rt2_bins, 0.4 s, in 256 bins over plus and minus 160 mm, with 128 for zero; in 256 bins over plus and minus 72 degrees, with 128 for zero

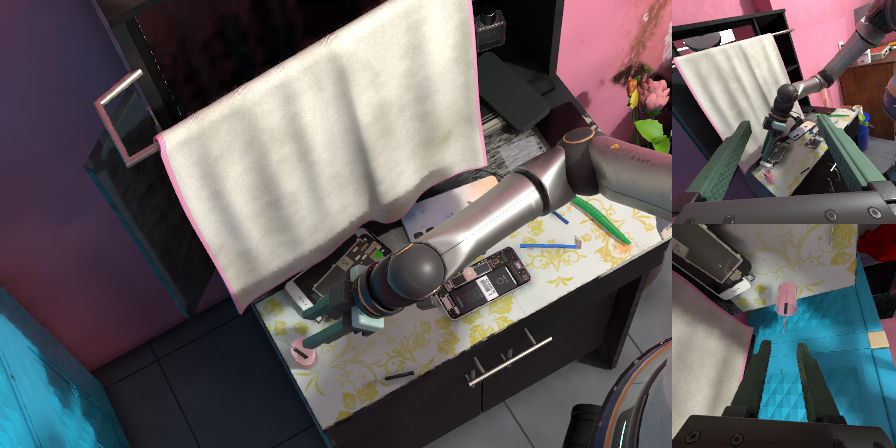R 561 -88 127, 63 20 -75, -31 95 0, 30. L 403 156 350, 5 -100 -7, -97 -3 -24, 80. Camera 221 357 1518, 23 -39 -89, -95 -29 -12

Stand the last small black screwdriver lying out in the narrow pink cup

0 128 128 134 155 142 95 62 128 128 128 128 128 128 0
